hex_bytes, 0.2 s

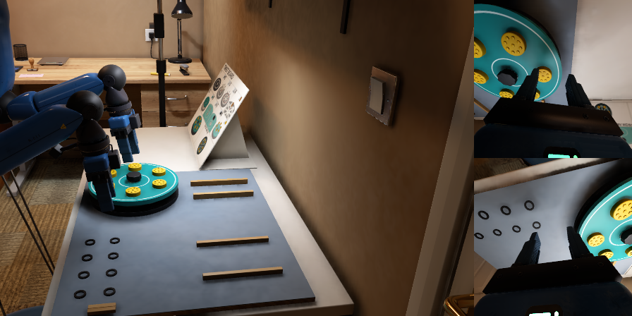R -281 510 930, 14 99 3, -18 -1 98, 54. L -288 512 1211, 19 98 -2, 8 1 100, 54. Base. Camera 1388, 2 39 92, 100 -4 0

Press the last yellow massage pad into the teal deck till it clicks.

8106EA7BC80071D7FE6D095199F7807EB7B38076C3800800800
